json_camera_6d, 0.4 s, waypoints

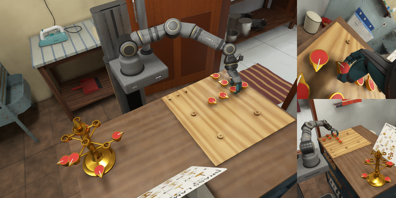R 471 -55 1086, 12 70 71, 18 69 -70, 36, tips 12 14 104, 18 62 105, 4 63 105. Base. Camera 830, -12 -69 -71
{"arm": {"position": [0.471, -0.055, 1.086], "rotation": [0.976, -0.215, 0.043, 0.182, 0.686, -0.704], "gripper": 0.036, "thumb": [0.012, 0.014, 0.104], "index": [0.018, 0.062, 0.105], "middle": [0.004, 0.063, 0.105]}, "base": [0.000, 0.000, 0.000]}

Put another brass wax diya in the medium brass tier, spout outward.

{"arm": {"position": [0.430, -0.057, 1.015], "rotation": [0.930, -0.329, 0.164, 0.347, 0.638, -0.687], "gripper": 0.022, "thumb": [0.013, 0.028, 0.102], "index": [0.018, 0.054, 0.104], "middle": [0.004, 0.058, 0.104]}, "base": [0.000, 0.000, 0.000]}
